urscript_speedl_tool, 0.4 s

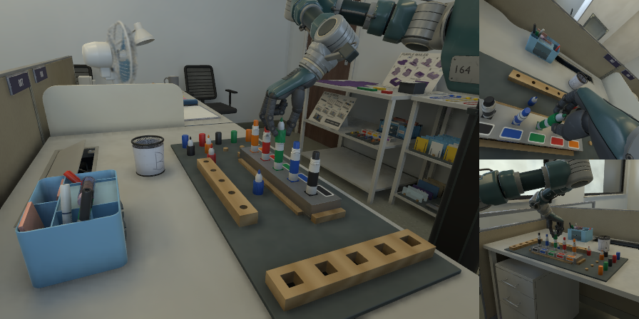R 100 168 621, -1 100 0, -99 -1 -13, 14, tips 13 33 126, 23 64 125, 3 61 122, -10 40 66, -21 39 59. Base. Camera 304, 1 36 93, 100 -3 0

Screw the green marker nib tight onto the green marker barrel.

speedl(in_tool([0.006, -0.006, 0.003, 0.01, 0.00, 2.10]), a=5)
rq_move(254)
set_thumb([0.000, 0.000, 0.000])
set_index([0.000, 0.000, 0.000])
set_middle([0.000, 0.000, 0.000])
set_ring([0.000, 0.000, 0.000])
set_little([0.000, 0.000, 0.000])
set_base([0.000, 0.000, 0.000])
